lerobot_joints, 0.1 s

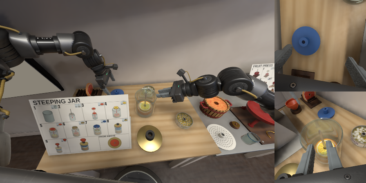R joints 73 47 -65 125 -51 -6 -89, 499 -81 202, 27 78 -56, 94 -33 0, 24. L joints 111 35 -112 99 -63 13 -114, 579 221 158, 14 -20 -97, -99 -1 -15, 110. Torso joints 700. Base. Head 5 45. Camera 131 8 578, 70 6 -71, 9 -100 0
{"right_j1.pos": 73.0, "right_j2.pos": 46.5, "right_j3.pos": -64.9, "right_j4.pos": 125.0, "right_j5.pos": -50.7, "right_j6.pos": -5.9, "right_j7.pos": -88.8, "right_grip.pos": 22, "left_j1.pos": 111.3, "left_j2.pos": 34.6, "left_j3.pos": -112.4, "left_j4.pos": 99.0, "left_j5.pos": -62.9, "left_j6.pos": 13.0, "left_j7.pos": -114.2, "left_grip.pos": 100, "t1.pos": 700.0, "forward.pos": 0.0, "left.pos": 0.0, "turn_left.pos": 0.0, "pan.pos": 5.2, "tilt.pos": 45.2}

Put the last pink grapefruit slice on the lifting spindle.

{"right_j1.pos": 73.0, "right_j2.pos": 46.5, "right_j3.pos": -65.0, "right_j4.pos": 125.0, "right_j5.pos": -50.8, "right_j6.pos": -5.9, "right_j7.pos": -88.8, "right_grip.pos": 22, "left_j1.pos": 112.8, "left_j2.pos": 32.7, "left_j3.pos": -115.8, "left_j4.pos": 100.1, "left_j5.pos": -67.4, "left_j6.pos": 6.2, "left_j7.pos": -110.9, "left_grip.pos": 100, "t1.pos": 700.2, "forward.pos": 0.0, "left.pos": 0.0, "turn_left.pos": 0.0, "pan.pos": 5.2, "tilt.pos": 45.2}
